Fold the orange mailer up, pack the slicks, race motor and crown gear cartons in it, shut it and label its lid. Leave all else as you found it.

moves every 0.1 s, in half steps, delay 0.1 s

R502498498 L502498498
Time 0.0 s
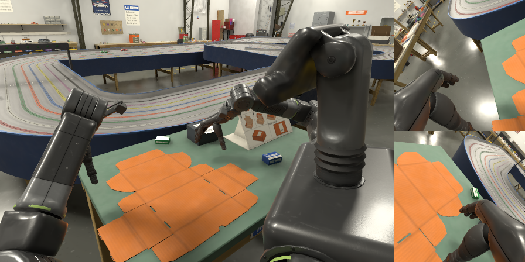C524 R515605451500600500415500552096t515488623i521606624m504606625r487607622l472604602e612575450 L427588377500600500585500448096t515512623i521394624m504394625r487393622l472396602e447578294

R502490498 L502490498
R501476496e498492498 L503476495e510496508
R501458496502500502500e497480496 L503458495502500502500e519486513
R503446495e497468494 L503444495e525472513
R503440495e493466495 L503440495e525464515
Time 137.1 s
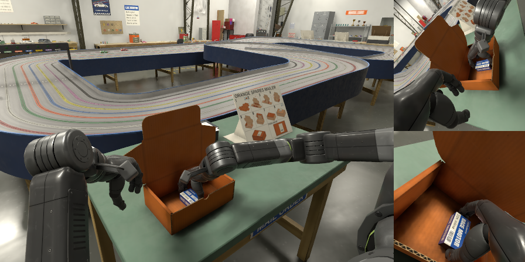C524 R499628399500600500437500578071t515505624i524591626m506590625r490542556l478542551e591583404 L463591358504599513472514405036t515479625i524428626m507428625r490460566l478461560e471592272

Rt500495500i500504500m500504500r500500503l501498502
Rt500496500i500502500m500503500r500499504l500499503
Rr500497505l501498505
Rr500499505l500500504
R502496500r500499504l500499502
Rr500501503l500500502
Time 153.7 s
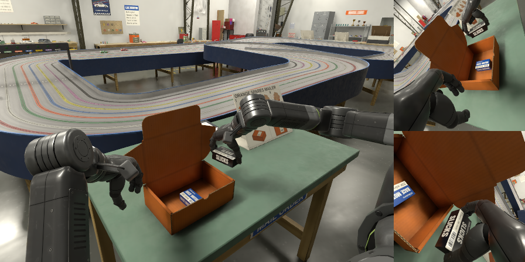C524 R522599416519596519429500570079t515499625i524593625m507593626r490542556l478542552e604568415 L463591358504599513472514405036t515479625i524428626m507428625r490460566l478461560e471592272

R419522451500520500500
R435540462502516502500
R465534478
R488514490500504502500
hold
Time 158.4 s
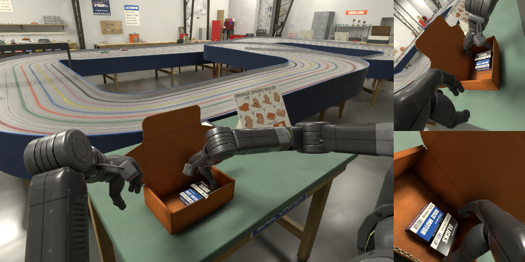C524 R509616408521596517437500578092t515493624i524600625m507600625r490540566l478539560e589576407 L463591358504599513472514405036t515479625i524428626m507428625r490460566l478461560e471593272

hold
R504456499497488505500 L495496493500496500500
R511416502496478509500 L487496486500492500500
R529402515494470511500 L482496483500490500500
R552422525492468512500 L482498483500490500500
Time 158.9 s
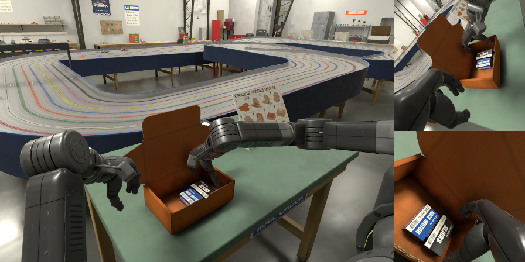C524 R510606408516597517430499571092t515493624i524600625m507600625r490540566l478539560e595571412 L461591356504599513475514404036t515479625i524428626m507428625r490460566l478461560e471592269

R575448538492468512500e615478537 L482498483500488500500
R590468546492470512500e636484529 L482498483500488500500
R599480550492472512500e648486516 L482498483500490500500
R597484550492472512500e645484502 L482498483500490500500
R597486548492472510500 L482498483500488500500
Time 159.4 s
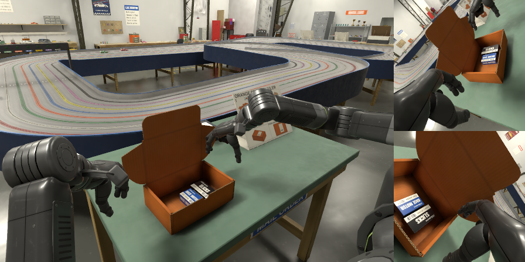C524 R529596419502599513414495551092t515493624i524600625m506600625r490540566l478539560e628567418 L456591352503599514484514402036t515479625i524428626m507428625r490460566l478461560e471592265

R597484550494472509500 L480498481500488500500
R595484549494474509500 L480498481500490502500
R597484550492474512500 L480498481500490500500
R597486550492472512500 L480498483500490500500
R591486548494474509500 L480498483500490500500
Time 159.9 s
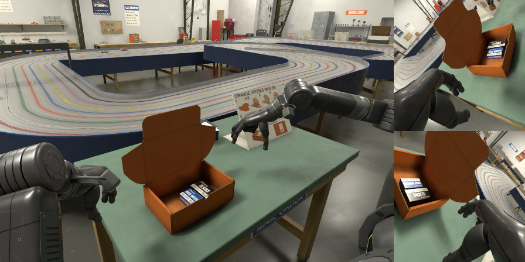C524 R553592432491599506405489529092t515493624i524600625m506600625r490540566l478539560e659559411 L451591348502599514494514401036t515479625i524428626m507428625r490460566l478461560e471592261

R559488531495484507500 L488498488
hold
R500498500500498500500
R498500498
hold
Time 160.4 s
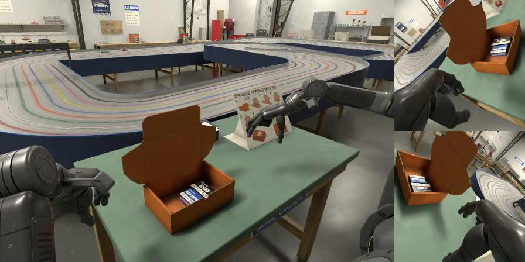C524 R562591437486599503403486519092t515493624i524600625m506600625r490540566l478539560e665556408 L449591346501599514497514401036t515479625i524428626m507428625r490460566l478461560e471592259

hold
hold
R499498496
hold
hold
hold
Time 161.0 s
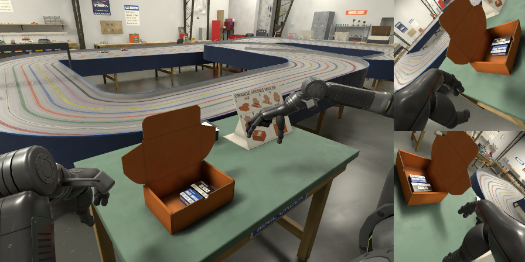C524 R562591437486599503403486519092t515493624i524600625m506600625r490540566l478539560e665556408 L449591346501599514497514401036t515479625i524428626m507428625r490460566l478461560e471592259

B503500500
B511500499
R500500500 B523501497
B536501495
B547501493
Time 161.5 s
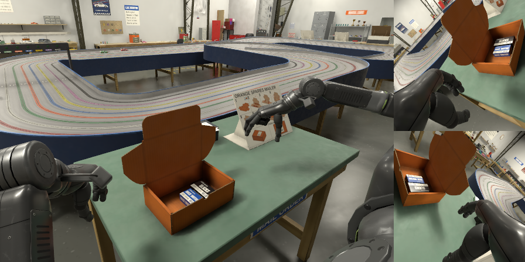C524 R559590442486599503403485520092t515493624i524600625m506600625r490540566l478539560e661557413 L444590352500599514496514401036t515479625i524428626m507428625r490460566l478461560e465592267

B555500493
B561501492
B563501492
B561501492
B558501492
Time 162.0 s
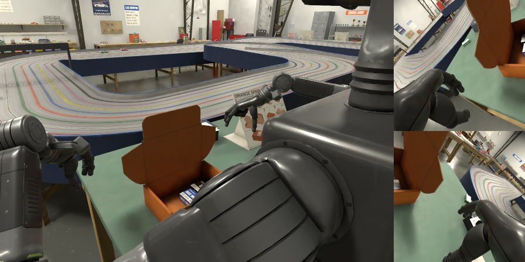C524 R542591467486599503404486523092t515493624i524600625m506600625r490540566l478539560e644556434 L425591380501599514493514401036t515479625i524428626m507428625r490460566l478461560e445592292

B552501493
B543501494
B532500496
B520500497
hold
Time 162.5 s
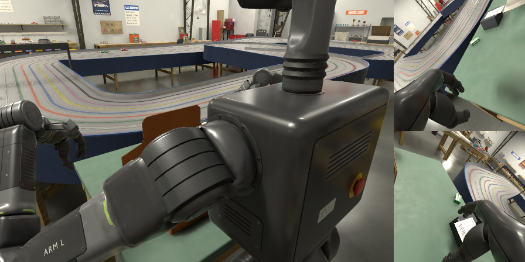C524 R532591483487599503404486524092t515493624i524600625m506600625r490540566l478539560e634556448 L413591398502599514492514401036t515479625i524428626m507428625r490460566l478461560e431592310

hold
hold
L500500498500498500500
L497502505
hold
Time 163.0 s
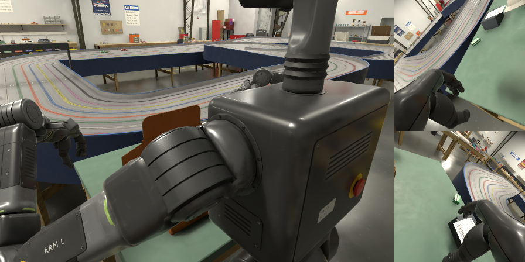C524 R532591483486599504404486525092t515493624i524600625m506600625r490540566l478539560e634556448 L414591398502599514492514401036t515479625i524428626m507428625r490460566l478461560e431592310

hold
hold
hold
R470522483504498499500t500499500m500501500
R438544473508496498500
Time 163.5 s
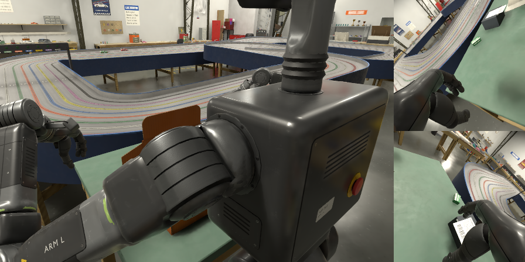C524 R529594481487599505404486523093t515493624i524600625m506600625r490540566l478539560e632557449 L414591398501599514492514401036t515479625i524428626m507428625r490460566l478461560e431592311

R409546485510496498500
R402528511512496498500
R400514530512496498500
R402506539512496498500
R404502543510496500500
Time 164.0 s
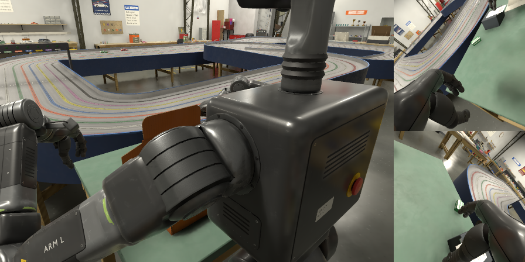C524 R507600485488599512403486519093t515492624i524600625m506601625r490540566l478539560e611567457 L413591398501599514492514401036t515479625i524428626m507428625r490460566l478461560e431592311

R405500545512496500500
R403502545512496500500
R404502543512498498500e396494512
R405502545510498498500
R405500547512496500500
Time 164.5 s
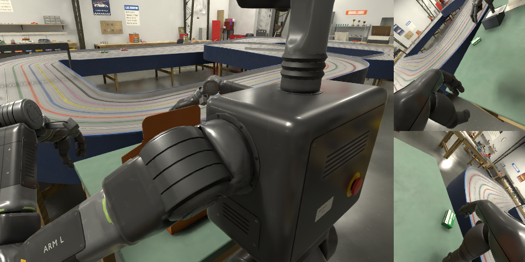C524 R479601497490597521402487515093t515492624i524600625m506601625r490540566l478539560e584568460 L413591398501599514492514401036t515479625i524428626m507428625r490460566l478461560e431592310

R407508545512496500500
R412518541512496500500
R433546531
R459568522506498501500
R486556511
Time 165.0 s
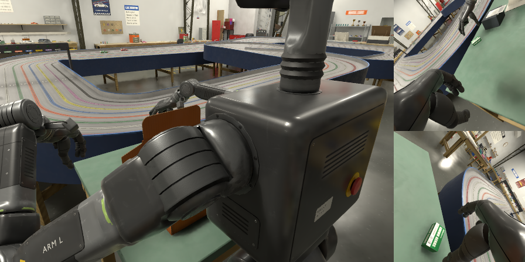C524 R461612505490596527401487510093t515492624i524600625m506601625r490540566l478539560e560568455 L413591398502599514492514401036t515479625i524428626m507428625r490460566l478461560e431592310

hold
hold
R504498501
hold
hold
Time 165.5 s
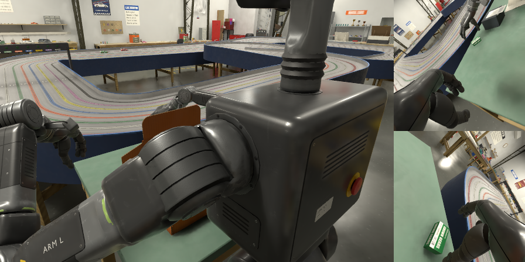C524 R462613506489596527402486510093t515492624i524600625m506601625r490540566l478539560e559570455 L413591398502599514492514401036t515479625i524428626m507428625r490460566l478461560e431592310

R500516500t500506500i500493500m500495500
R500536500t500512500i500488500m500489500
R502548498t500512500i500488500m500488500
R502546500t500511500i500488500m500488500
R502546500t500505500i500494500m500490500
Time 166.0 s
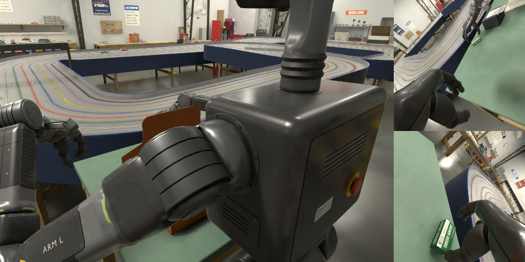C524 R461622506489596527402486511067t515505624i524586625m506588625r490540566l478539560e557573453 L413591398502599514492514401036t515479625i524428626m507428625r490460566l478461560e431592310

R502544500t500506500i500495500m500495500
R502528500t500501500i500499500m500500499
Rt500506500i500495500m500499499l501500499
R506506499t501509500i499493500m500495500r500500497l501500497
Rt501511500m500493500
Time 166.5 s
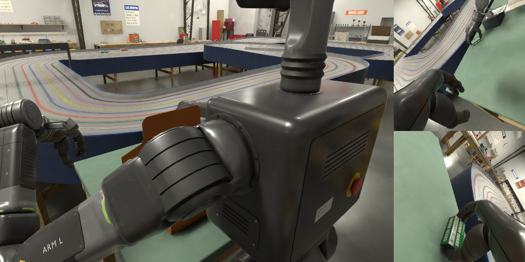C524 R461628506489596528402486510062t514507624i524583625m506585625r490540565l479539559e555576451 L413591398502599514492514401036t515479625i524428626m507428625r490460566l478461560e431592310

Rt502512500r500500497
Rt502513500i500494500m500493499r500500497l500500498
Rt502515499i500493500l500500498
Rt502516499m499492499r500500497l501501498
Rt502517499i499492500r500501497l501501498
Rt502518498i499491499m500491498l501501498
hold
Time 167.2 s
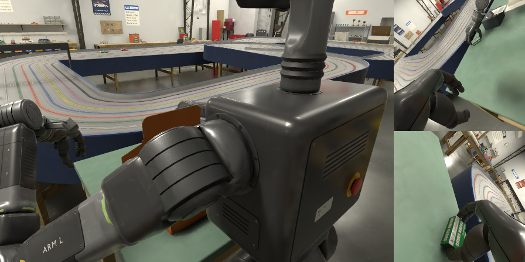C524 R461628506489596527402486510060t515508624i523583626m506584625r490541559l479540554e555576451 L413591398502599514492514401036t515479625i524428626m507428625r490460566l478461560e431592310

R504476499i500490499r500501498l500501498
R504434499e516470519
R506394499
R513382493m499491499r499501499l499501499
R535404483
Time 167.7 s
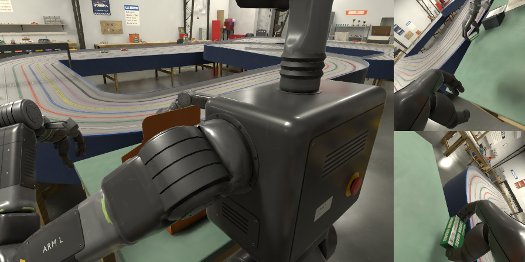C524 R462611506489595528402486510061t516508624i524583625m507584625r490542557l479541552e560569455 L413591398502599514492514401036t515479625i524428626m507428625r490460566l478461560e431592310

R565432469
R590464460
R601484454
R605490451
R604492449e614498498
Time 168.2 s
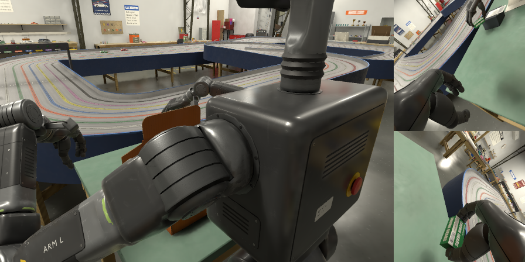C524 R483601496489595528402485511061t516508624i524583625m506584625r489542557l478542551e586569460 L413591398502599514492514401036t515479625i524428626m507428625r490460566l478461560e431592310

R600494450e609492493
R602494450e607488485
R602494450e606486479
R602492450
R602496450
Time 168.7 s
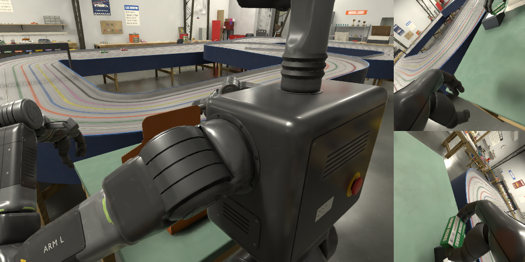C524 R511600483489595528402486511061t516508624i524583625m506584625r489542557l478542551e614566456 L414591398502599514492514401036t515479625i524428626m507428625r490460566l478461560e431592310

R603492452
R580494460
R541496478
hold
R498500500t500519499r500501499
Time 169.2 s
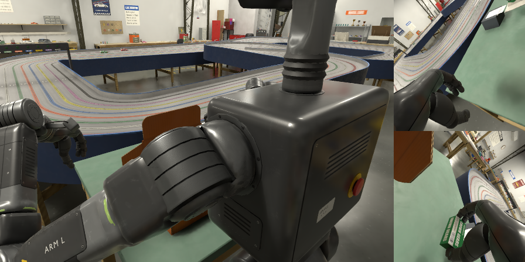C524 R524599477489595528402486511061t516508624i524583625m506584625r489542557l478542551e630560450 L414591398501599514492514401036t515479625i524428626m507428625r490460566l478461560e431592311

hold
hold
hold
B497500500
B488500500
B475501501
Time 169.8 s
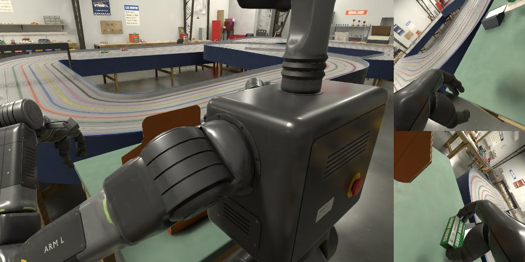C524 R524599476489596527402486511061t515508624i524583625m506584625r490543556l478542551e631560448 L414591398502599513492514401036t515479625i524428626m507428625r490460566l478461560e432592309

B462501502
B451501502
B442501502
B437501502
B436501502
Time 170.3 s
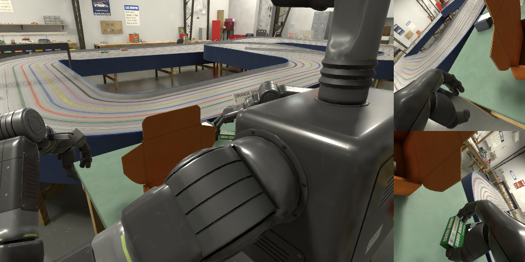C524 R537599457489596527402486510061t515508624i524583625m506584625r490543556l478542551e645560428 L427590378501599514493514401036t515479625i524428626m507428625r490460566l478461560e447592288

R498500502 B436501502
B440501502
B447501502
B458501502
B469501502
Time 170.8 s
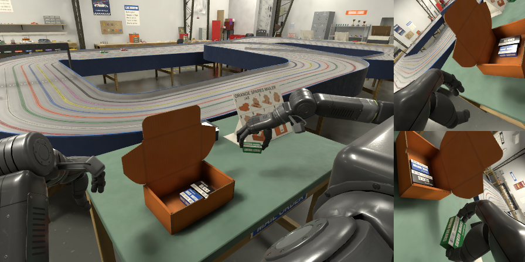C524 R556598431489595528401486509061t515508624i524583625m506584625r490543556l478542551e662560406 L447590351501599514494514401036t515479625i524428626m507428625r490460566l478461560e465592264

B484500501
hold
hold
hold
hold
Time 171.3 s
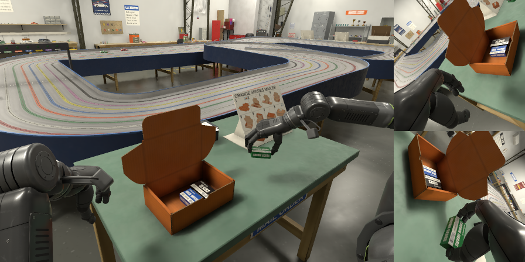C524 R557599429489596527401486509061t515508624i524583625m506584625r490543556l478542551e664560403 L448591349501599514494514401036t515479625i524428626m507428625r490460566l478461560e467592261

hold
hold
hold
hold
R459500477500514500500
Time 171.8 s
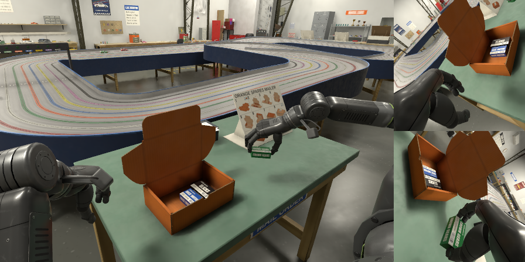C524 R558599428489596527401486509061t515508624i524583625m506584625r490543556l478542551e664560403 L448591348501599514494514401036t515479625i524428626m507428625r490460566l478461560e467592261

R418500457500526500500
R391496444500534500500
R392494446500536500500
R392496446500536500500
R394496445502534500500
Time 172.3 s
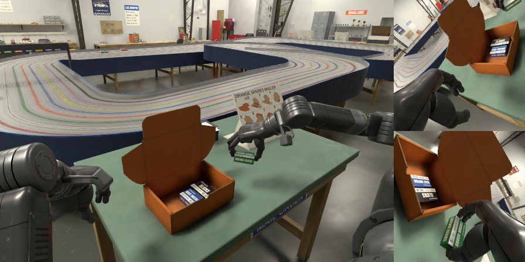C524 R537599417496596528406486533061t515508624i524583625m506584625r490543556l478542551e634573410 L448591348501599514494514401036t515479625i524428626m507428625r490460566l478461560e467592261

R396496445502534500500e340524496
R398496445502534500500e342514484
R396498445500534500500e343508469
R398498445500534500500e351502456
R398496446502534500500e355494445
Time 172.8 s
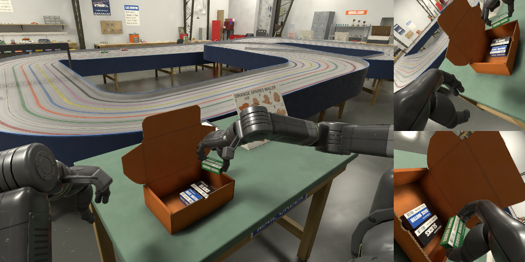C524 R510599404505596528420487559061t515508624i524583625m506584625r490543556l478542551e594577405 L448591348501599514494514401036t515479625i524428626m507428625r490460566l478461560e467592261

R400504446502534500500e365490435
R416524455500528502500
R434542464500522502500
R466536482500512502500
R489516494
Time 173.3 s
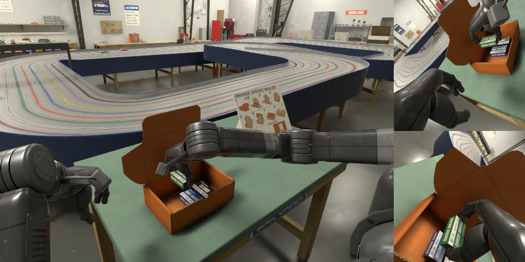C524 R489605392512596526437487577061t515508625i524583625m506584625r490543556l478542551e571577390 L448591348501599514494514401036t515479625i524428626m507428625r490460566l478461560e467592261

hold
R504498501500500500500
hold
hold
R502534500i498490499m501492499l501500500
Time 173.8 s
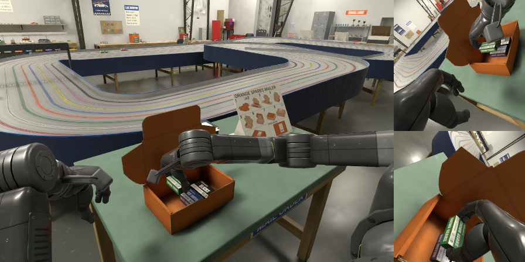C524 R488605392512596526438486577061t515508625i524583625m506584625r490543556l478542551e570578389 L448591348501599514494514401036t515479625i524428626m507428625r490460566l478461560e467592261

R502570500
R504594499
R504584497e509532486
R504560497
R504532499
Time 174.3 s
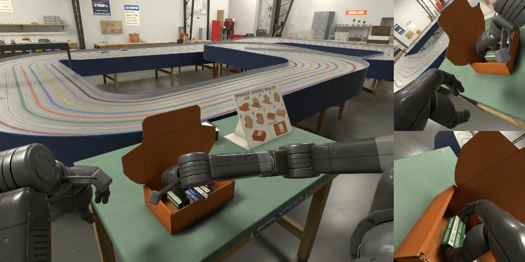C524 R488623392512596526438487577061t515508624i523583625m507584625r490543556l478542551e573585386 L448591348501599514494514401036t515479625i524428626m507428625r490460566l478461560e467592261

R502516500
R502514502
R502508500
hold
hold
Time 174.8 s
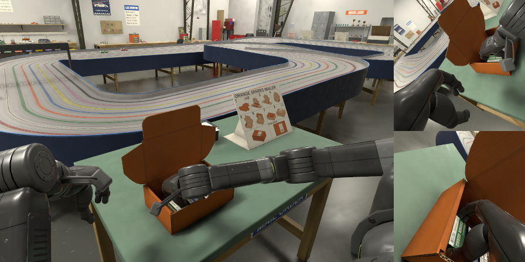C524 R488627392512596526438486577061t514508624i523583625m507584625r490543556l478542551e573587386 L448591348501599514494514401036t515479625i524428626m507428625r490460566l478461560e467592261

hold
Rt501509500i500495500m500496500
Rt501500500i500500501m500499500
R504500499t500499500i500501500m500501500
Rt500499500i500501500m500502500
Rt500498500i500502499m500502500
Rt500498500i500503500m500503500
Rt500496500i500505500m500504500r500498503l501498502
Rt501498500r500497504l500499503
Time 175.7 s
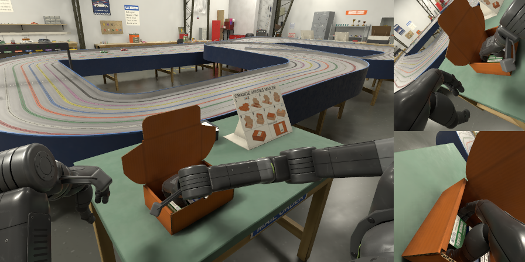C524 R488627392512596526438486577068t514505624i523587625m507588626r490543556l478542551e574587386 L448591348501599514494514401036t515479625i524428626m507428625r490460566l478461560e467592261

Rm499502500r500498506l501498506
Rl500499504
hold
R502496502r500500502l500500502
R502494502r500500502
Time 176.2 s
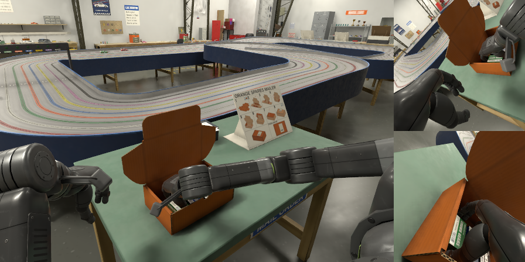C524 R488627392512596526438486577072t515503624i523590625m506590625r490540563l478540557e574587386 L448591348501599514494514401036t515479625i524428626m507428625r490460566l478461560e467592261

R502492500r500500502
R502470500r500500502l501500501
R502436500
R502428500l500500501
R502456500r500500501l500499501
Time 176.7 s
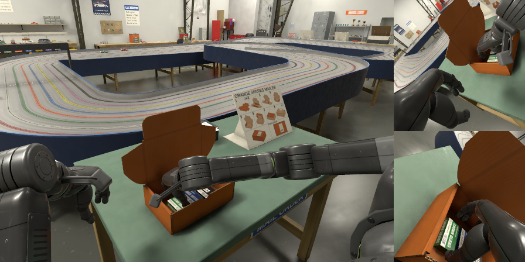C524 R488617392512596526438486577072t515503624i523590625m506590625r490540565l479540559e572583388 L448591348501599514494514401036t515479625i524428626m507428625r490460566l478461560e467592261

hold
hold
hold
R504498499
R504476499499498506500t500506500i500494500m500494500 L512498508501498496500t500495500i500505500m500505500
R506436501495496515500t500511500i500489500m500489500e513482524 L529502523504494489500t501489498i500505499m499504499r500500499l500499499
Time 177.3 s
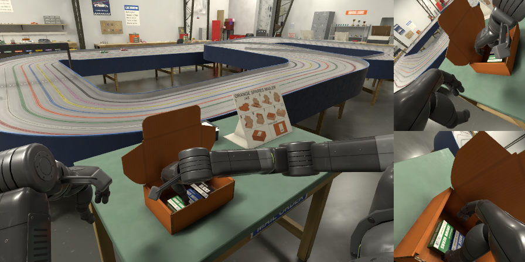C524 R488615392511596526438486577070t515504624i523589625m506589626r490540566l478539560e573583388 L449591349502599514495514401035t515478625i524429626m507429625r490460566l478461560e467592261

R514404508490494524500t500512500i500488500m500488500e526474538 L544506536505492485500t500497500i500502500m500502500r499500500
R524394518487494527500t500511500i500488500m500488500 L549508541506492480500t500495499i500503500m500502500
R536400528487494527500t500510500i500488500m500488500 L549508541506492480500t501487496i499507498m500507498r500500498l501500498
R548408538489492527500t500509500i500493500m500495500 L547508542506490480500t500498500i500502500m500501500r501500500l501501500
R555416542489492527500t500508500i500495500m500494500 L546508540506490480500t500505501i500498500
